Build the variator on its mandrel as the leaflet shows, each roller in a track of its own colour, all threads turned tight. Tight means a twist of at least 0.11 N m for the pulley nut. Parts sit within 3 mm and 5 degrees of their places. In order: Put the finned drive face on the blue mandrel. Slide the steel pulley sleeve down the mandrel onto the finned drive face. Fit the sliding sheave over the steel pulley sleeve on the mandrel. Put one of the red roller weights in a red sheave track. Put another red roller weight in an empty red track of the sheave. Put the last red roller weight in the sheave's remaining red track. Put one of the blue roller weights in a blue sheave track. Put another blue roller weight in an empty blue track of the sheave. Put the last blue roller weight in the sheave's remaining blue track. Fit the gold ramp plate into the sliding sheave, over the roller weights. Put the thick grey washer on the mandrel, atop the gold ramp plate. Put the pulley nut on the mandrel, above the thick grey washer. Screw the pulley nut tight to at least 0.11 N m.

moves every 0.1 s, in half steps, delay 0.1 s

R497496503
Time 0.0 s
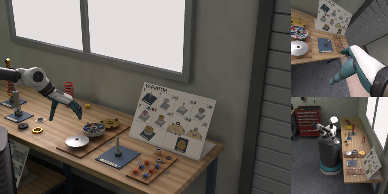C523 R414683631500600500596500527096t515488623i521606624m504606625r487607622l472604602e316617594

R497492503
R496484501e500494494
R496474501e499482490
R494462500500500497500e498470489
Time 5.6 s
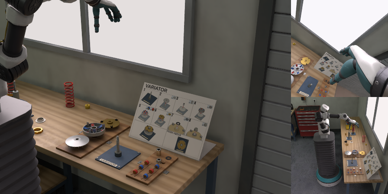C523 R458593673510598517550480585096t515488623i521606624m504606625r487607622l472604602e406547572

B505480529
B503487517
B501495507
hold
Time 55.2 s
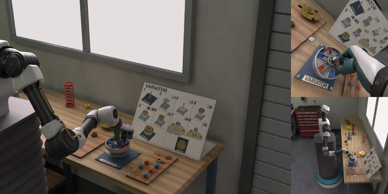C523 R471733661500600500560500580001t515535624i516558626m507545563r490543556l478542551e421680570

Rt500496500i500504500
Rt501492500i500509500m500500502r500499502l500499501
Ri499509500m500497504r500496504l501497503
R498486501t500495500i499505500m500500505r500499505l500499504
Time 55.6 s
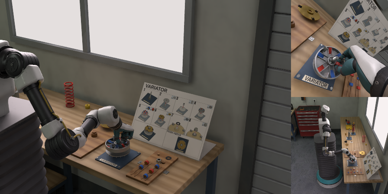C523 R471733661500600500560500580010t515530624i516564626m507545564r490543557l478541551e421680569

R498468501m499500506r500499503l501498504
R503442500499500498500m499500506r500501505l501499506
R512422495497500497500m500500505
R527426485497500497500m500499503
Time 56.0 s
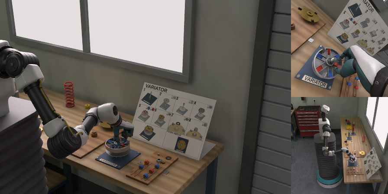C523 R472726661501600500560500580014t515526624i515568626m506543571r490541562l479539557e429672566

R546456473496498495500m500500502r500500502
R560498466495498494500m500500502
R572536461493498492500r500499501
R574564457492498491500t500501500r500499501
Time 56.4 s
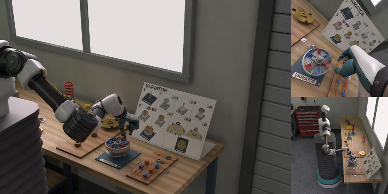C523 R482720655504600497559500580014t515526624i515567626m506543574r490541565l479539559e442655561

R574578457494498490500
R561576463495498491500
R546566470496498493500
R531546481
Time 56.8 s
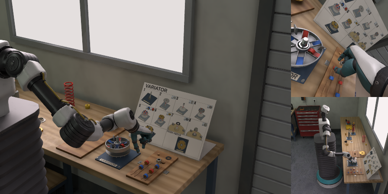C523 R496735646510599493558500581013t515527624i515567626m507543574r490540566l479539559e435666565

R516524491
R506508498499500498500
hold
hold
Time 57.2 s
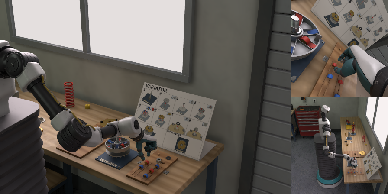C523 R499740644511599492558500582013t515527624i515567626m507543574r490540566l479539559e434669567

hold
hold
R500510500t500504500i500494500
R503522500
R504528499t500504500i500494500
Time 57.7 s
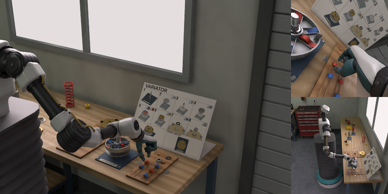C523 R500743644511599492558500581009t515530624i515563626m507543574r490540566l479539559e432671568

R502524499t500504500i501494500
R500514500t500504500i501494500
Rt500504500i501494500
Rt500502500
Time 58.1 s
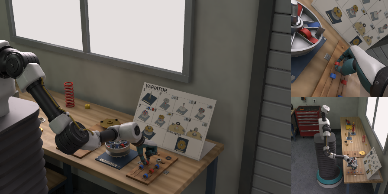C523 R500746644511599492558500581003t515533625i516558626m507543574r490540566l479539559e431674570

Rt500504499i500495498m500500499
Rt500508497i501491496m500500497r500500497l500501498
R498494501t501512496i502488495l501500497
R498474504i502489496m500500497r500500497
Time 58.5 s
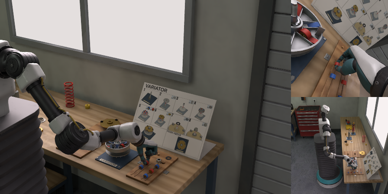C523 R500746644511599492558500581001t515534624i516556625m507543572r490540564l479539558e431674570

R496450514500504500500m500500497r500500497l501500497
R486430539503522500500m500500497r500500497
R475424559504540502500m500500497r500500497l500500498
R465428573507552502500m500500497r500500497l500500498
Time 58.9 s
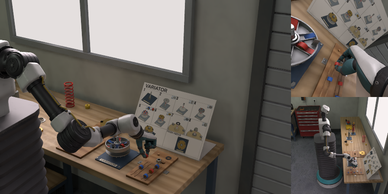C523 R498735650510599492568499573001t515534624i516556625m507544569r490540561l479539555e432673570

R460442570508556503500
R455454561507558505500m500500497r500501497l500501498
R450462555505558503500
R443466550505558503500m500500497
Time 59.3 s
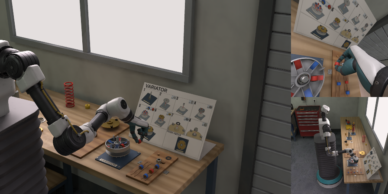C523 R490725662505600495591498542001t515534624i516556625m507544565r491541557l479540552e423686586

R433470545505558503500
R421476540505558503500m500501498r499501499l500501499
R411486535505556503500
R419506523505542503500
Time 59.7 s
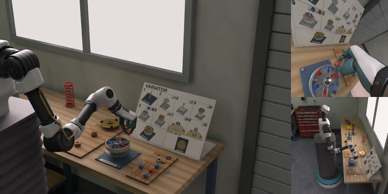C523 R475721671501600498600499503002t515534624i516556625m507545563r490541557l478541551e406696607

R438520511504528502500
R467520502t502512496r500502499l500501500
R486510499500506500500
hold
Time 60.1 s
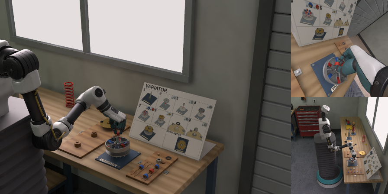C523 R467724672500600500600500490001t515534624i516556625m507545563r490543556l478542551e397698612

hold
hold
R497496503
hold
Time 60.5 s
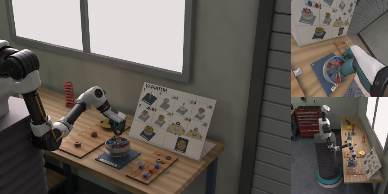C523 R467724672500600500600500490001t515535624i516556625m507545563r490543556l478542551e396698612

R498502501
R498508501500504500500
R498514501500506500500
R498518501
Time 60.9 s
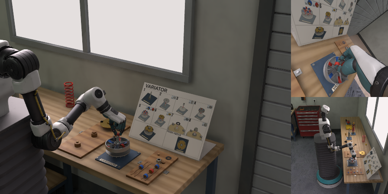C523 R467726672500600500599500488001t515535624i516556625m507545563r490543556l478542551e396698612

R497522500
R497522500
R497522500
R498522501
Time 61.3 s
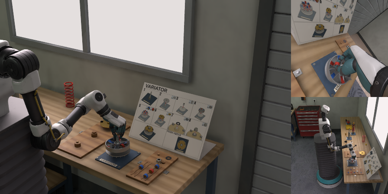C523 R467731672500600500599500487001t515535624i516556625m507545563r490543556l478542551e395698612

R498516501
hold
R497500500
hold
